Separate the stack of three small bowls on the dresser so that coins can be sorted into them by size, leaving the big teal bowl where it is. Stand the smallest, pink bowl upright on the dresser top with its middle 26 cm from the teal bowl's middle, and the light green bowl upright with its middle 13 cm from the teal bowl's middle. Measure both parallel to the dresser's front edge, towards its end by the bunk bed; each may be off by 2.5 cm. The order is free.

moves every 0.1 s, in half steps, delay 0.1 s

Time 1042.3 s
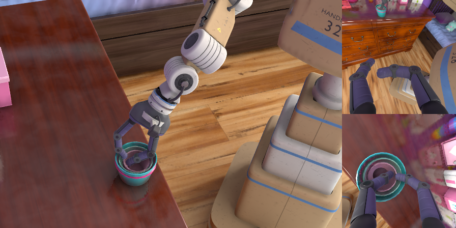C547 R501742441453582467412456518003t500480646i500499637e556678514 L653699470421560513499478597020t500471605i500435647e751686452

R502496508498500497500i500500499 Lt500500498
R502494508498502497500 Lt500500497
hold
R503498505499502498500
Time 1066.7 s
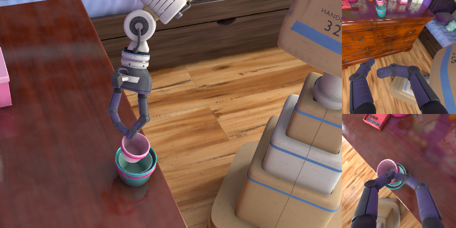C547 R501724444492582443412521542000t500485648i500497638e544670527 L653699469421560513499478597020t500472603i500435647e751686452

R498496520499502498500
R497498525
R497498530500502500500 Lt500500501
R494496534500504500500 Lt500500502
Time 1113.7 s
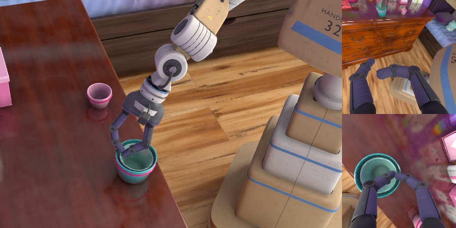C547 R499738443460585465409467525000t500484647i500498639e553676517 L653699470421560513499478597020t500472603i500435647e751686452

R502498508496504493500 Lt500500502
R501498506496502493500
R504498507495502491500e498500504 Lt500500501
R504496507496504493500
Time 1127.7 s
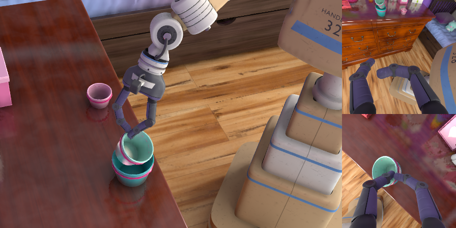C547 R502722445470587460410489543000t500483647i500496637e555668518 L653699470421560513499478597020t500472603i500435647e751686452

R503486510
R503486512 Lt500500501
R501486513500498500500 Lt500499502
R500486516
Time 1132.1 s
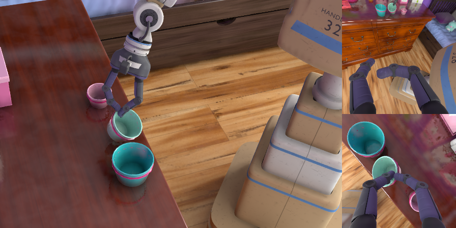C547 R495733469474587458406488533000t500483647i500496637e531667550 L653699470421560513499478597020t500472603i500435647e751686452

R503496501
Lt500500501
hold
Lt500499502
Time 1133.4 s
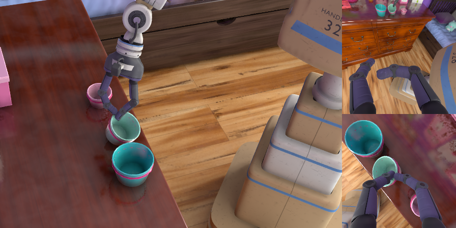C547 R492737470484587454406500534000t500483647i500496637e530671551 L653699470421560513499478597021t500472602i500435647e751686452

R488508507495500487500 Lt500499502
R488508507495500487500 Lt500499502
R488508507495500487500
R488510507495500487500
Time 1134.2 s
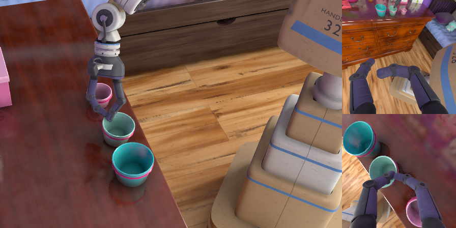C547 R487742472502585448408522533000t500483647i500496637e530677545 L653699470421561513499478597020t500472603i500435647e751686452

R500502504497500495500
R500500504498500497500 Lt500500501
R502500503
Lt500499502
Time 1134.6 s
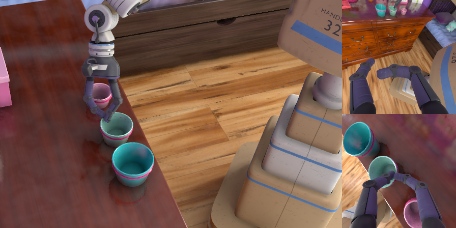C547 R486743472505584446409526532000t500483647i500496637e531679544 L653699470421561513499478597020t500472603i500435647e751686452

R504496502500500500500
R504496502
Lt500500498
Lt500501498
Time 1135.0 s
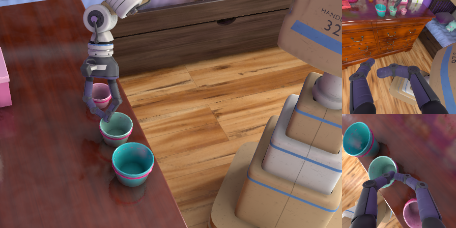C547 R486744472505584447409526532000t500483647i500496637e531679543 L653699470421561513499478597020t500471604i500435647e751686452

hold
R507498503
hold
Lt500500501
Lt500499502
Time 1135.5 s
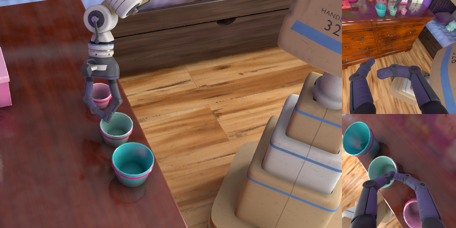C547 R486744472505584446409526532000t500483647i500496637e531679544 L653699470421560513499478597021t500472603i500435647e751686452

hold
Rt500495500i500506505
Rt500495499i500513507
Lt500501498
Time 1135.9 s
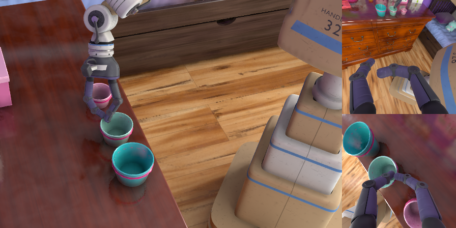C547 R486744472505584447409526532004t500480647i500500641e531679544 L653699470421560513499478597020t500471605i500435647e751686452

Rt500497500i500514506
Rt500499500i500513504
Rt500501500
hold
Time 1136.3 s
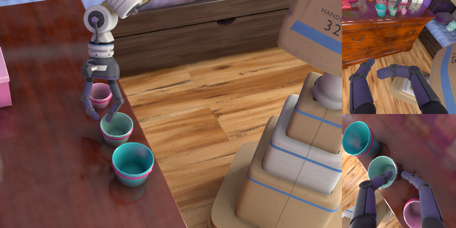C547 R486744472505584447409526532022t500478646i500516647e531679544 L653699470421561513499478597021t500472603i500435647e751686452

Rt500502500i500502500
Lt500499501
Lt500499502
hold
hold
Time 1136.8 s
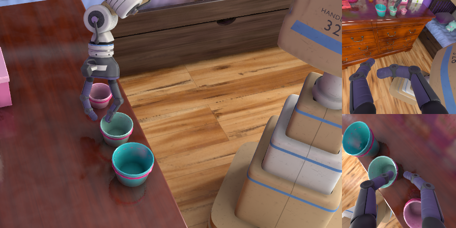C547 R486744472505584447409526532022t500480646i500518647e531679544 L653699470421561513499478597020t500471605i500435647e751686452

Lt500501498
hold
R504488502
R504476502
R505470501
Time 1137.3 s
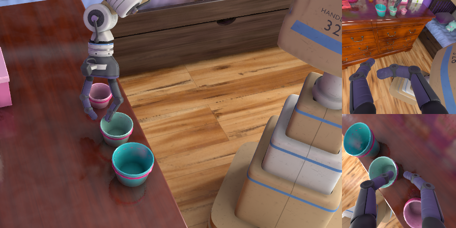C547 R486742472505584446409526532022t500480646i500518647e531678544 L653699470421561513499478597021t500472603i500435647e751686452

R507470500500502504500 Lt500499501
R512466488500502507500 Lt500499502
R516466476498502508500
R520474467498504508500
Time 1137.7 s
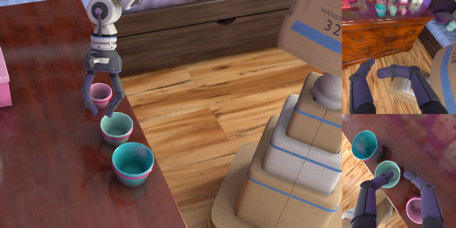C547 R487735469501584446408522533022t500480646i500518647e531674544 L653699470421561513499478597020t500471605i500435647e751686452

R521482462498504508500
R521488457499504510500 Lt500500498
R522492454499504510500 Lt500501498
R523492453499504510500
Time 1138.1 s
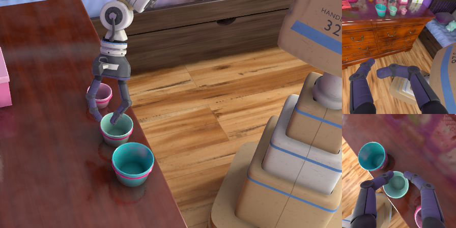C547 R491733459494583445408516536022t500480646i500518647e534673541 L653699470421561513499478597020t500471603i500435647e751686452

R522494454497504511500
R523500453496504509500 Lt500500501
R522506452498502508500
R518510459499502510500 Lt500499502
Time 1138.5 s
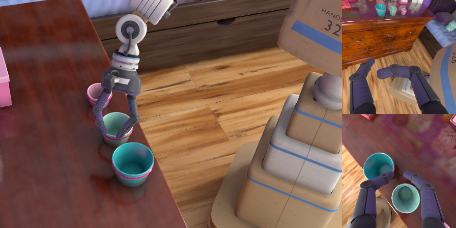C547 R495733448487582444408511538022t500480646i500518647e538674534 L653699470421561513499478597020t500472603i500435647e751686452

R516516472498504508500
R512518488497502507500
R509524499
R504526502 Lt500501498
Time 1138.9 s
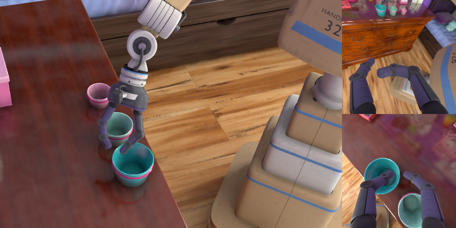C547 R497738444482581444408507539022t500480646i500518647e538676532 L653699470421560513499478597020t500471605i500435647e751686452

R504524502 Lt500501497
R502514503
R502504503
hold
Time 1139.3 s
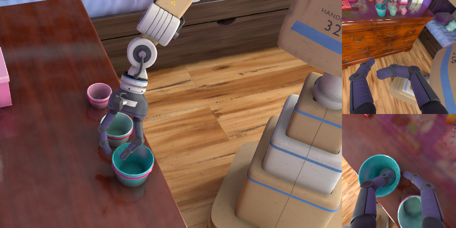C547 R497742444482581444408507539022t500480646i500518647e537678532 L653699470421560513499478597021t500472602i500435647e751686452

Lt500500501
Lt500500502
Lt500499502
Lt500499502
R502496503
hold
Lt500501498
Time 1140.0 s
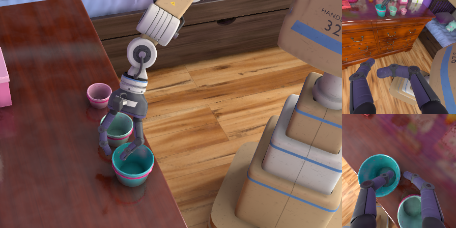C547 R497742444482581444408507539022t500480646i500518647e537678532 L653699470421560513499478597020t500471604i500435647e751686452

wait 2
Rt500502501i500496501
hold
Rt500502501i500496501 Lt500499501
Rt500504500i500494499 Lt500499502
Rt500504500i500493499
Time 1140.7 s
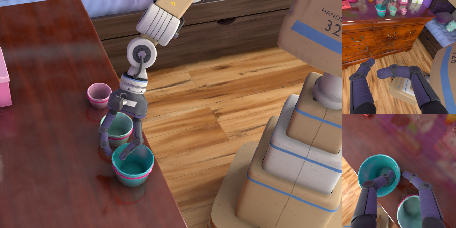C547 R497742444482581444408507539016t500482647i500514648e537678532 L653699470421560513499478597020t500471604i500435647e751686452

Rt500505499
Rt500505499
Rt500505499 Lt500501498
Rt500504499
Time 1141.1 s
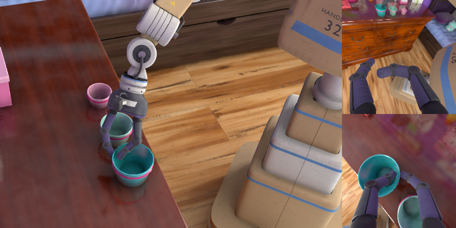C547 R497742444482581444408507539003t500488647i500508647e537678532 L653699470421560513499478597020t500471605i500435647e751686452

Rt500504499
Rt500505499
Rt500505499i500499499
Lt500499501
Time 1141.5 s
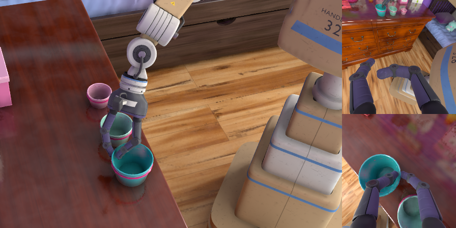C547 R497742444482581444408507539001t500491646i500509647e537678532 L653699470421560513499478597021t500472603i500435647e751686452

R504496502t500504498i500497498 Lt500499502
R506498499t500502498i500496498
R507498496t500501498i500494497
R507496496
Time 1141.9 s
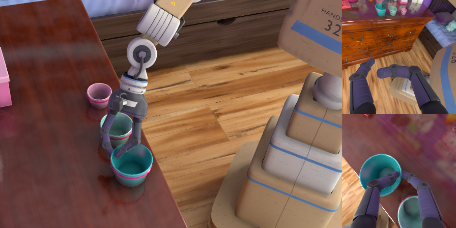C547 R497743443482581444408507539000t500492646i500509646e538679531 L653699470421560513499478597020t500471605i500435647e751686452

R507496496 Lt500501498
R509496495
hold
hold
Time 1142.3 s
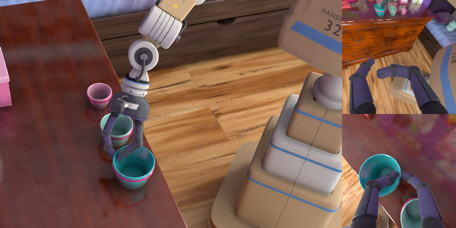C547 R498742441482581444408507539000t500491645i500508646e539679530 L653699470421560513499478597020t500472603i500435647e751686452

R502498503
Lt500499501
Lt500499502
Rt500498499i500504499
hold
Rt500497499i500504499
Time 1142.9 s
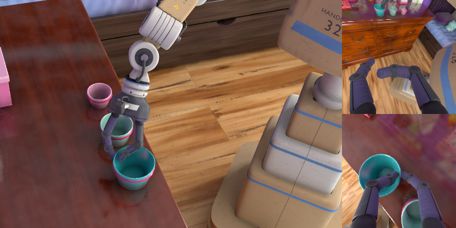C547 R498742441482581444408507539003t500490645i500510645e539679530 L653699470421560513499478597020t500471605i500435647e751686452

Rt500497500i500504500 Lt500501498
Rt500495501i500507501
Rt500494502i500507502
Rt500494501
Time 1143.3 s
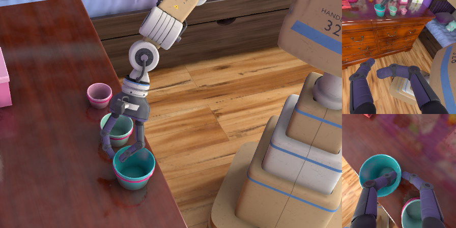C547 R498742441482581444408507539013t500486645i500516645e539679530 L653699470421560513499478597020t500472603i500435647e751686452

Rt500495501
Lt500499501
Lt500499502
hold
hold
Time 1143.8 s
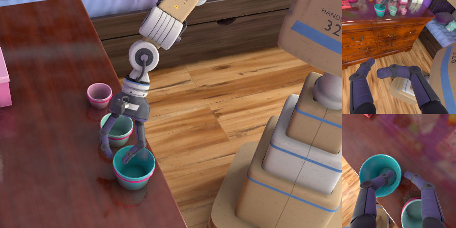C547 R498742441482581444408507539023t500480646i500519646e539679530 L653699470421560513499478597020t500471605i500435647e751686452

R502488503
R503478505 Lt500501498
R506466506
R505456509
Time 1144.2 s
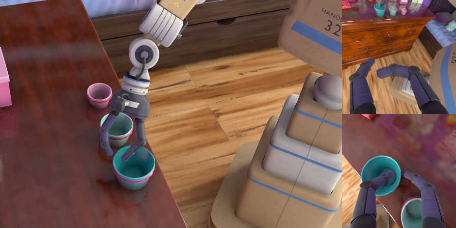C547 R498738442482580443408507539023t500480646i500519646e540677530 L653699470421560513499478597020t500472603i500435647e751686452

R509448518
R514438527
R519436540 Lt500499501
R524436551 Lt500499502
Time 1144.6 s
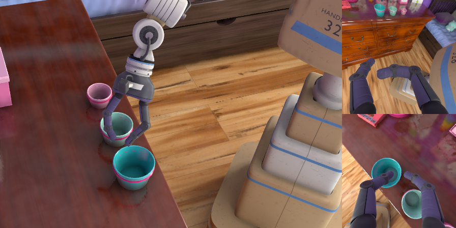C547 R500726447482580443408507539023t500480646i500519646e537669538 L653699470421560513499478597020t500472603i500435647e751686452

R529438560
R529444564
R527454561
R526462555 Lt500501498
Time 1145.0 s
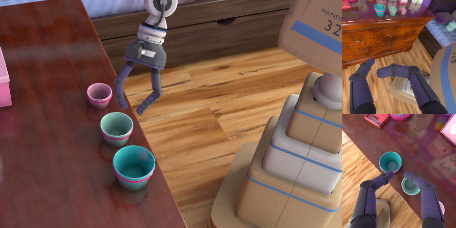C547 R506714460481580443408506539023t500480646i500519646e532663552 L653699470421560513499478597020t500471605i500435647e751686452

R522470545
R517478532
R511486519
hold
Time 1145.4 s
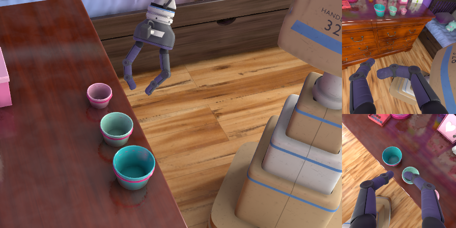C547 R509710467482580443408507539023t500480646i500519646e531661559 L653699470421560513499478597021t500472603i500435647e751686452

Lt500499501
Lt500499502
Rt500494500i500506500
Rt500483500i500518500
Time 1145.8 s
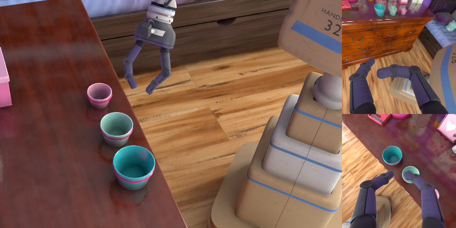C547 R509710467482581444408507539025t500479646i500520647e531661559 L653699470421560513499478597020t500471605i500435647e751686452

R501496502t500478501i500526501
Rt500467500i500534500 Lt500501498
Rt500463499i500539499
Rt500473500i500526500
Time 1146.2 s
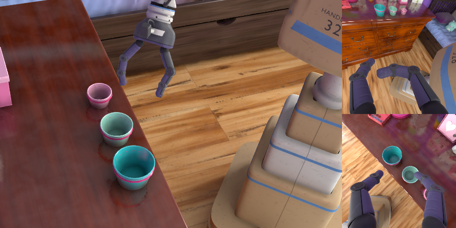C547 R509710467482581444408507539099t500442647i500557648e531661559 L653699470421560513499478597020t500472603i500435647e751686452

Rt500485499i500514499
Rt500495499i500506499
Ri500504499 Lt500499501
Rt500498499
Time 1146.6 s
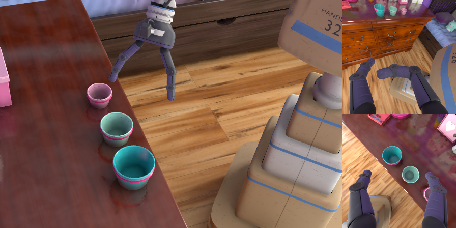C547 R509710467482581444408507539126t500427646i500573647e531661559 L653699470421560513499478597020t500472603i500435647e751686452

Rt500499500 Lt500499502
Lt500500502
Lt500508514i500498500
Lt500531535i500495500
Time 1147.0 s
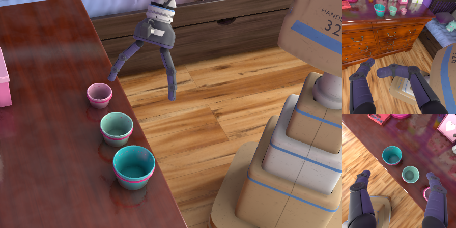C547 R509710467482581444408507539126t500426646i500574647e531661559 L653699470421560513499478597022t500473609i500434647e751686452

Lt500571543i500493500
Lt500583528i500494500
Lt500563508
Lt500539495
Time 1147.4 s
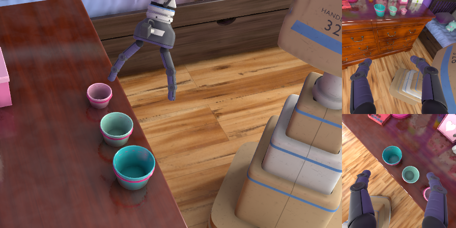C547 R509710467482581444408507539126t500426646i500574647e531661559 L653699470421560513499478597113t500556651i500426647e751686452

Lt500518495
hold
hold
hold
